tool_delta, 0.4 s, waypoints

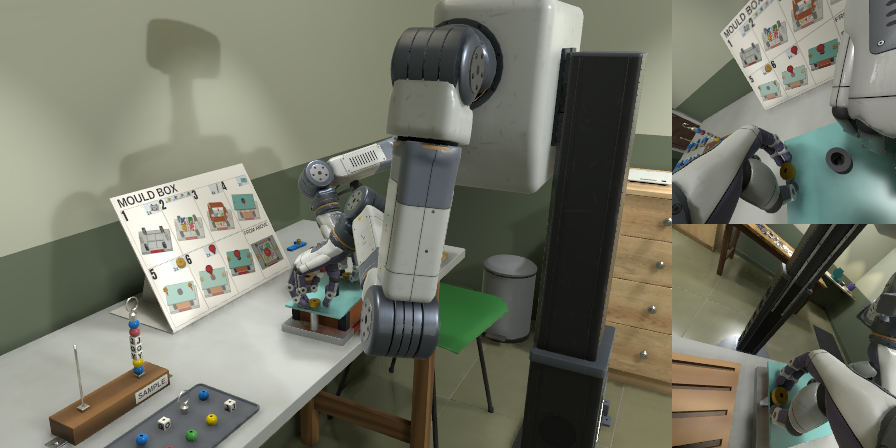R 29 495 1220, 0 100 0, 57 0 -82, 28, tips 15 25 124, 24 69 125, 6 68 126, -10 40 66, -21 39 60. L -38 494 1080, 0 100 0, 99 0 -14, 29, tips 15 -25 124, 24 -69 125, 7 -69 125, -10 -40 66, -22 -40 59. Base. Camera 574, 0 30 95, 100 -1 0

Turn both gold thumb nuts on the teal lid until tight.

R500500500500500500499t500500500i500500500m500500500l500500500 L501499501500500500501t500500500i500500500m500501500r500500500l500500500 B500500500
